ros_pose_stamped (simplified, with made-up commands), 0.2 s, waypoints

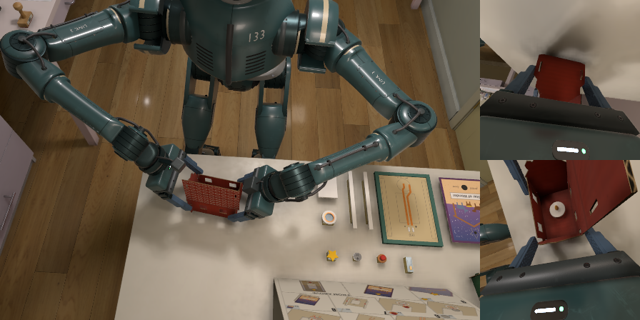R 433 -54 52, 6 58 -81, 99 -10 0, 92. L 444 64 45, -6 -58 -81, 100 -10 0, 91. Base. Camera 820 92 944, -48 -4 -88, -12 99 3
right_pose: {position: {x: 0.4328, y: -0.0536, z: 0.0517}, orientation: {x: -0.706, y: -0.638, z: -0.228, w: 0.207}}
right_gripper: {position: 0.0917}
left_pose: {position: {x: 0.4440, y: 0.0644, z: 0.0449}, orientation: {x: 0.706, y: 0.638, z: -0.227, w: 0.208}}
left_gripper: {position: 0.0908}
base: {forward: 0.0000, left: 0.0000, turn_left: 0.000}

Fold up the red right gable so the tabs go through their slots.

right_pose: {position: {x: 0.4331, y: -0.0438, z: 0.0515}, orientation: {x: -0.702, y: -0.639, z: -0.230, w: 0.212}}
right_gripper: {position: 0.0901}
left_pose: {position: {x: 0.4440, y: 0.0636, z: 0.0446}, orientation: {x: 0.707, y: 0.637, z: -0.227, w: 0.209}}
left_gripper: {position: 0.0876}
base: {forward: -0.0001, left: 0.0000, turn_left: 0.000}
